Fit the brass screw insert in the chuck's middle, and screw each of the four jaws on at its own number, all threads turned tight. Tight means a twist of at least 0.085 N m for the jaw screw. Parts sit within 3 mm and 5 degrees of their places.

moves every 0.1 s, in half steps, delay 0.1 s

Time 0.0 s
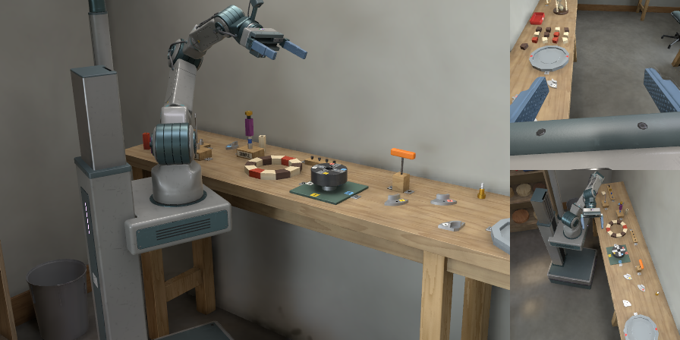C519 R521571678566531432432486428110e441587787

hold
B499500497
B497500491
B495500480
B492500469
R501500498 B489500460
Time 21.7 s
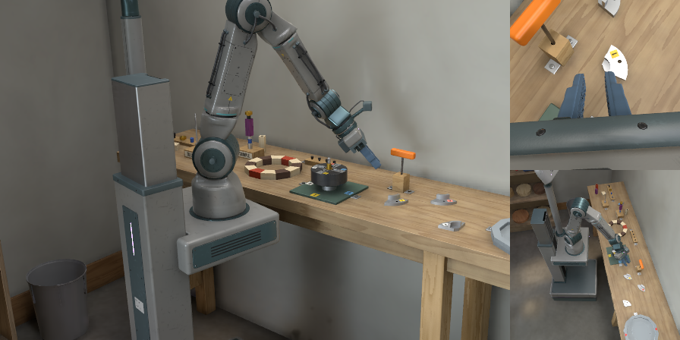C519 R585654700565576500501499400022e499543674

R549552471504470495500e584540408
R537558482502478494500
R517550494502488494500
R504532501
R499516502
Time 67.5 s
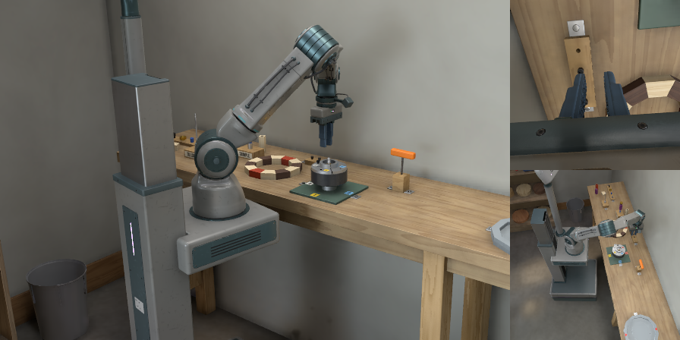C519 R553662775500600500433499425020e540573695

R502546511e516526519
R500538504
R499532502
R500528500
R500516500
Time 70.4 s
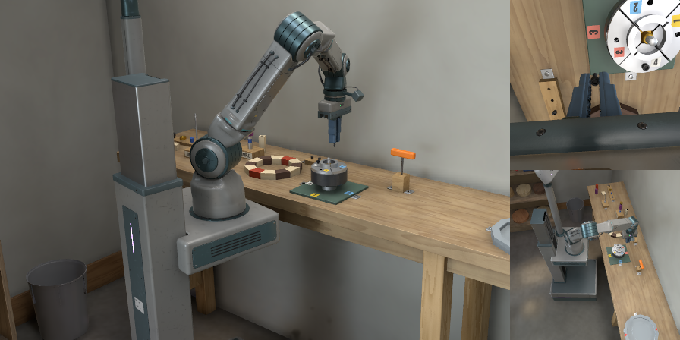C519 R556646735500600500433500425009e520555658

R510494399
R507522426
R503546458
R502546484500500500500
R500530496
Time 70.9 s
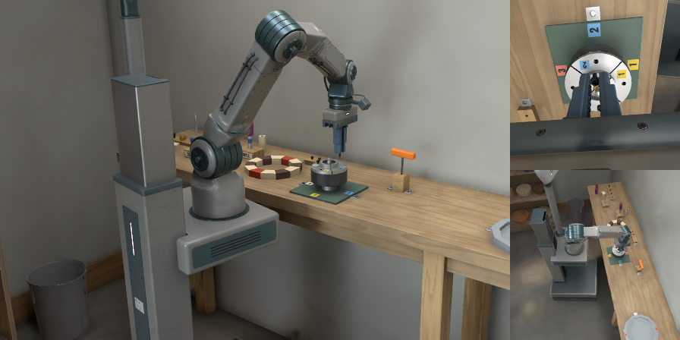C519 R557650715500600500433500425009e515555648

R498518499
R502512501
R502506501
hold
hold
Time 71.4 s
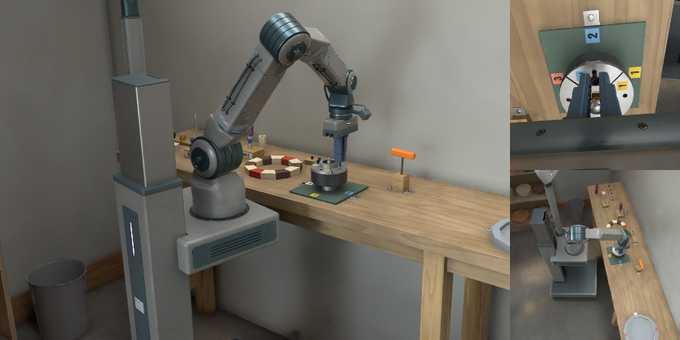C519 R557654715500600500433500425009e516556648

R500506500
R502512501e514510497
R501516503e516510497
R500516500e510506502
R498514499
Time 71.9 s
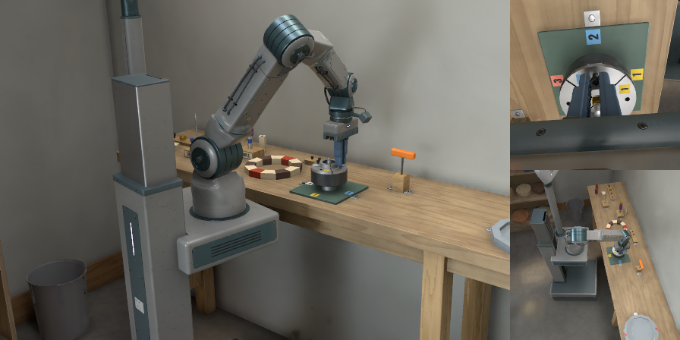C519 R557657715500600500433500425009e519557648

R500512500
R500508500
hold
hold
R500504500500500500511
hold
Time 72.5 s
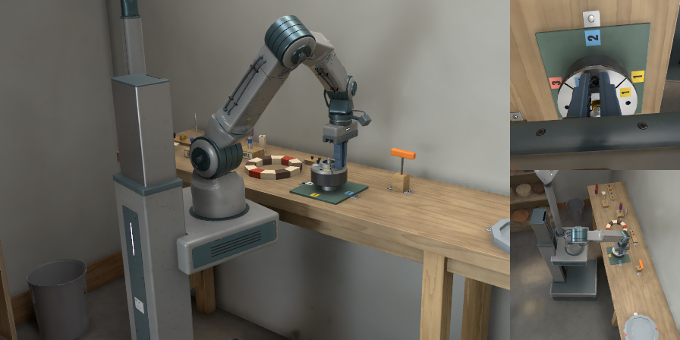C519 R557658715500600500433500425009e519558648

hold
hold
hold
hold
R502480501
R501456503
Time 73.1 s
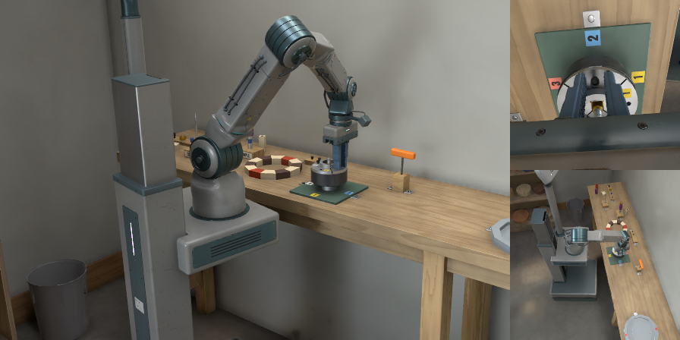C519 R557658715500600500433500425020e519557648

R499432515
R494422534
R491438565
R485464591e526500555
R484488605499500502500
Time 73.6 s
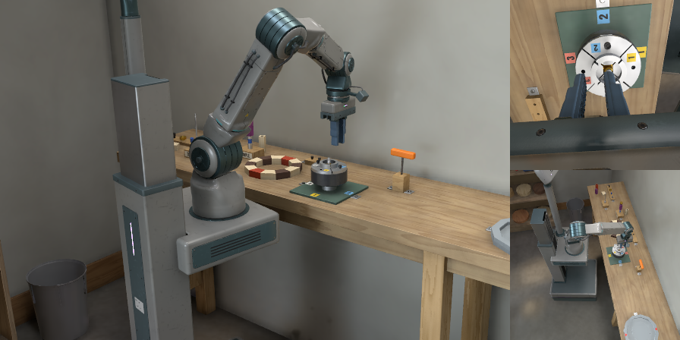C519 R555642728501600500433500425020e516554655

R483498607
R481502608
R481502608
R483504607
R484508605e537532584
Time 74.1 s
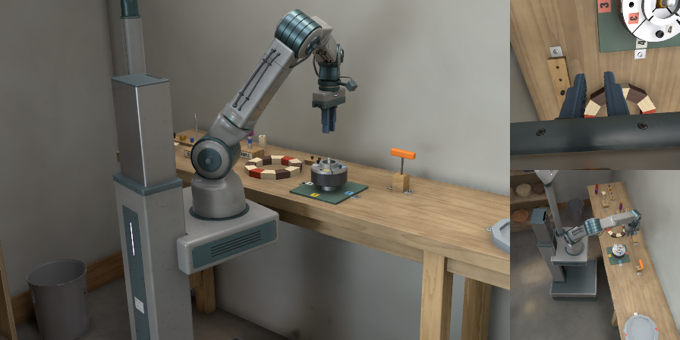C519 R551642757500600500433500425020e527558677

R484520601498500499500e537538584
R485532592e531540582
R486546572
R490554550
R494556532
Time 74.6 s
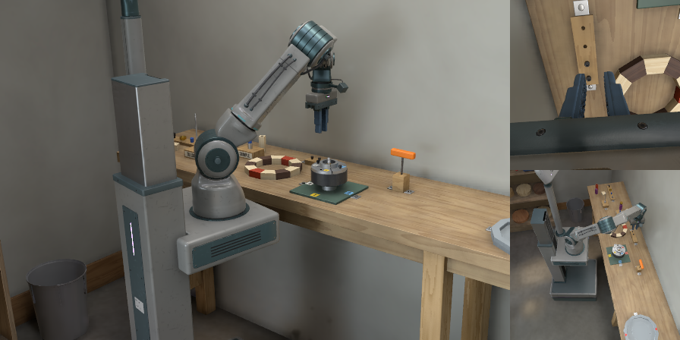C519 R548651779500600499433499426020e536568696

R497552520
R498548510
R499542504
R499540502
R499536502
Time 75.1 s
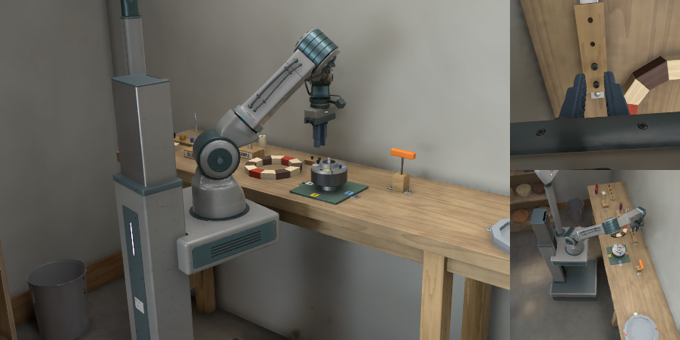C519 R548663782500600500433500425020e539573701

R498536499
R498534499
R500532500e511516504
R500528500e511516504
R500518500
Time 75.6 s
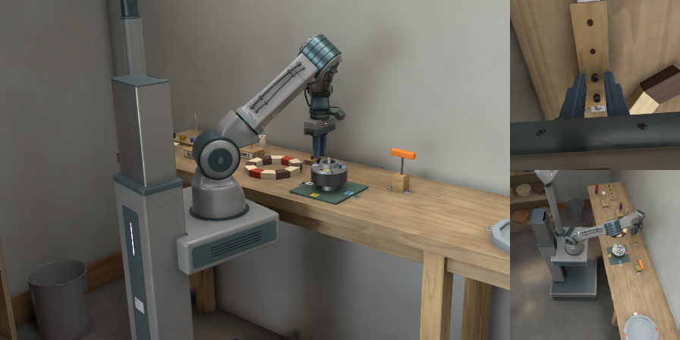C519 R548672782500600500433500426020e542577703

hold
hold
hold
R501500498500500500480
R499500497
hold
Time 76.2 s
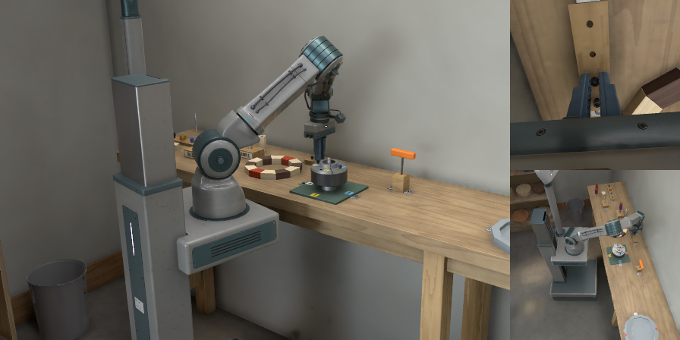C519 R548673782500600500433500426009e542578703

hold
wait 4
R500480500
R501456498500498500500
R502426488500490500500
R507410475500478500500
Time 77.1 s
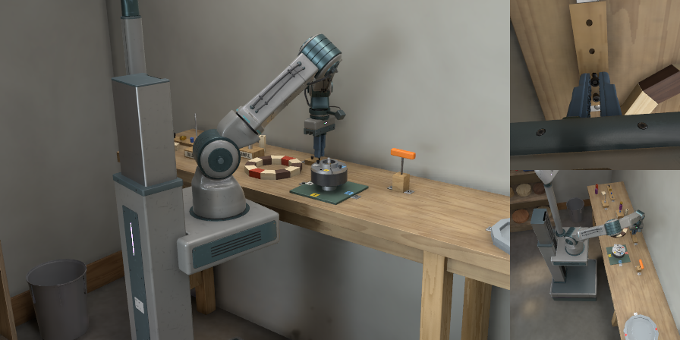C519 R548667781500600500434500425009e539573700

R513416449502456501500e492468431
R515438425502436501500e501478413
R518460413502426501500e505486406
R516472412499424502500e507496408
R518478413499424502500e507504408
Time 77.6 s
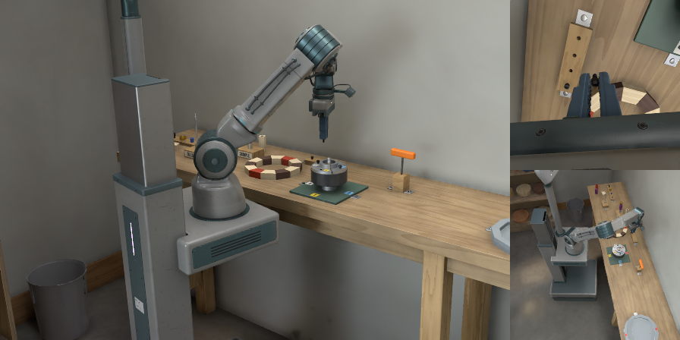C519 R550650764501600501479501402009e538568678

R518478413502424501500e505510406
R518478413502424501500e503514405
R518480413500424500500e503522407
R518488413500424500500e505532408
R516498416500428500500
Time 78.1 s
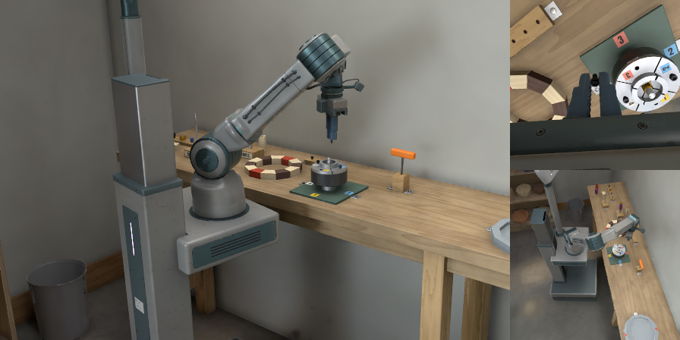C519 R555644738501600500554500416009e538573653

R510524440499448502500
R504546467499470502500
R502544490500486500500
R501530496
R500518500
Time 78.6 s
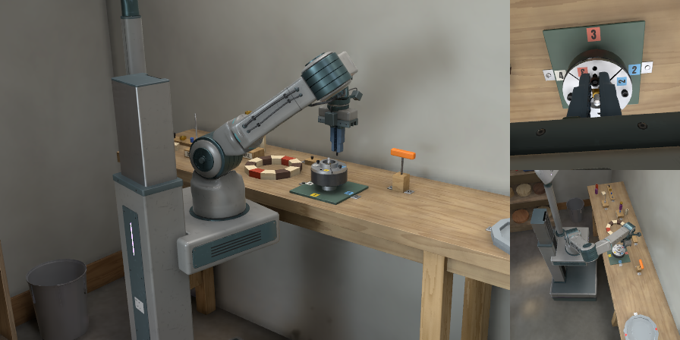C519 R556652729500600500575500433009e540579644

R500512500
hold
hold
R499500502
hold
hold
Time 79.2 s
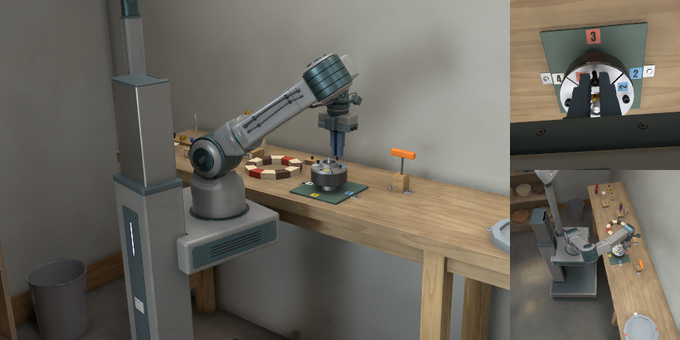C519 R556654729500600500574500433009e541580644

hold
R500506500
R498512499
R498516499
R500514500
R500514500
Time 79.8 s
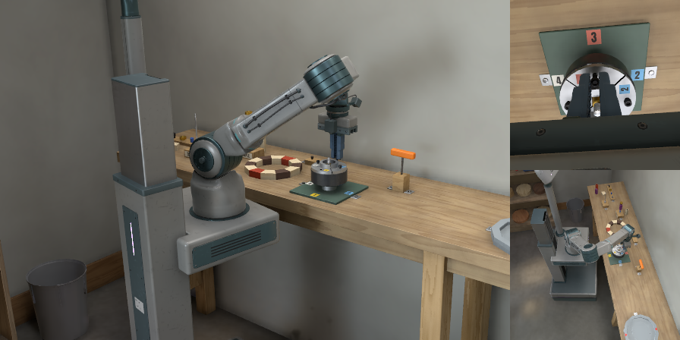C519 R556657729500600500574500433009e542580644

R500512500e506510500
R500508500
hold
hold
R500502500500500500511
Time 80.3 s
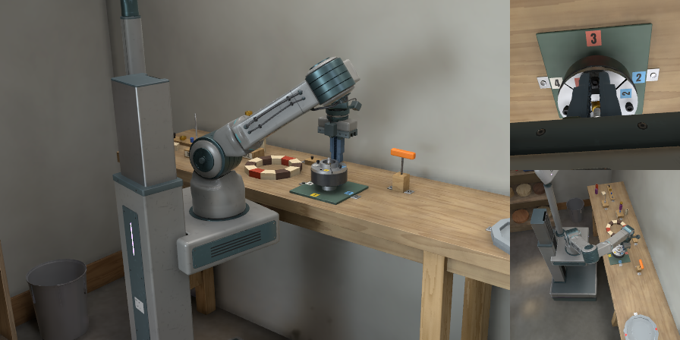C519 R556659729500600500574500433009e542582644

hold
hold
hold
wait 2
R500482500
R500464504500496500500
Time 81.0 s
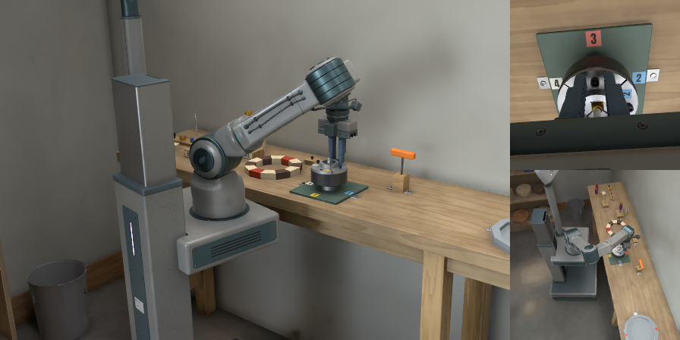C519 R556659729500600500574500433020e542581644

R495452524500482500500
R488454549500462500500
R480478571500444500500e534518562
R476504587500432500500e548536578
R476518593500428500500
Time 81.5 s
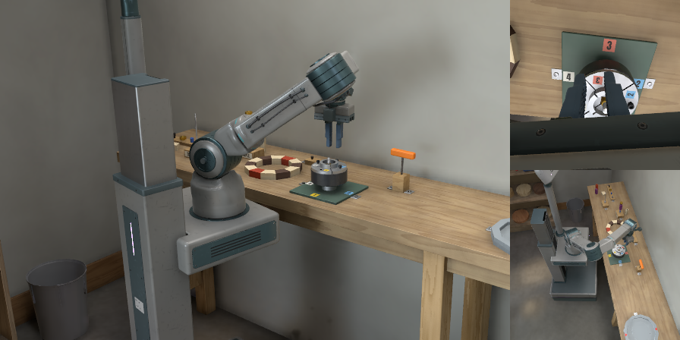C519 R553649741500600500592500460020e548583656

R474518593500428500500
R474518593502428501500
R476518593502428501500e525542593
R474518593502426501500e520546595
R474520591500428500500e511542596
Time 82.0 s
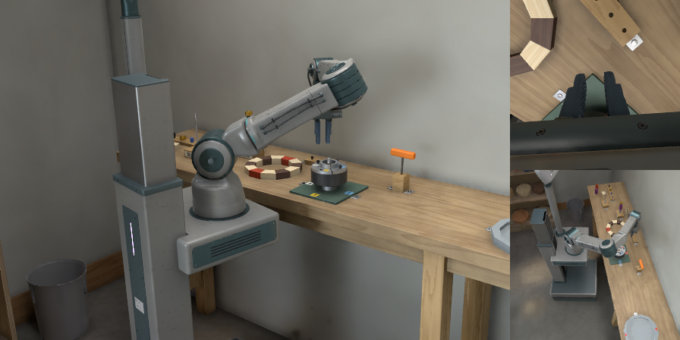C519 R547654766500600500596500527020e556594682

R476528587500432500500e504542591
R478538577502438501500e502544580
R484546554502456501500
R491550531503474499500
R494546515501488498500
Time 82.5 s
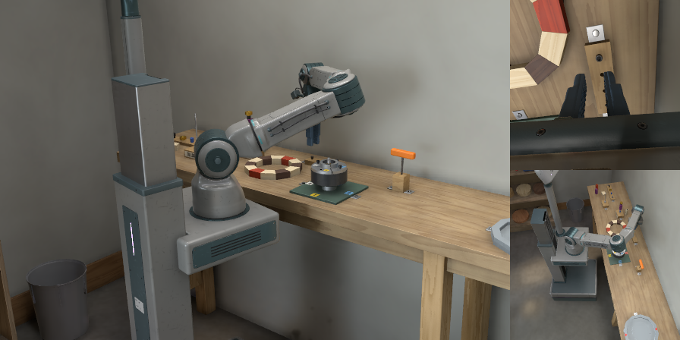C519 R543663786500600500570500572020e557604700

R496540505500494500500
R499534502
R501528498
R500516500
hold
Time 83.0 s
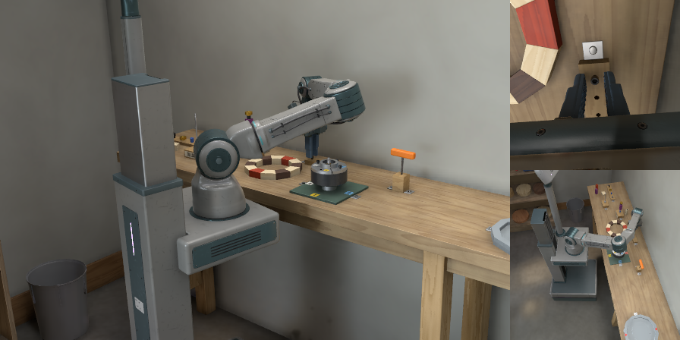C519 R542673787500600500567500575020e558608701

hold
hold
R501500498500500500480
hold
R500500500
hold
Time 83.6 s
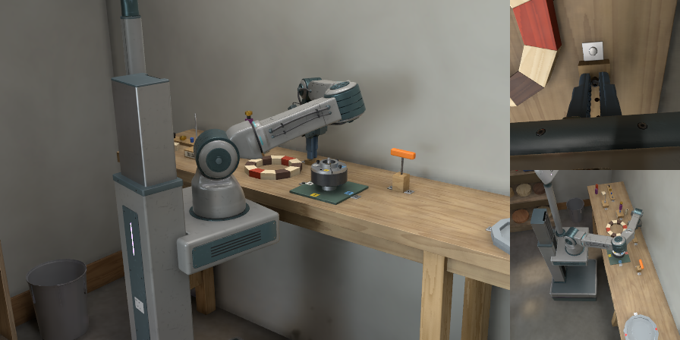C519 R542673787500600500567500574009e558608701

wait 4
R500480500
R501456498500502500500e496482492
R502426484500510500500e494466481
R504408465500522500500e493450461
R504414431500544500500e493440427
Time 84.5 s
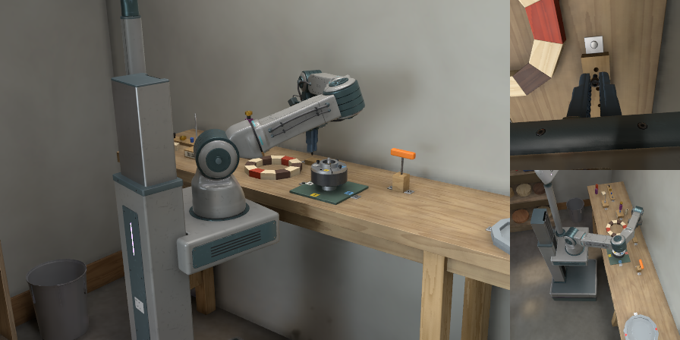C519 R542659784500600500572500569009e557601697

R504438399500564500500e494442397
R507460379498574499500
R507472374498576499500
R504476375499578502500
R504476375499578502500e457456371
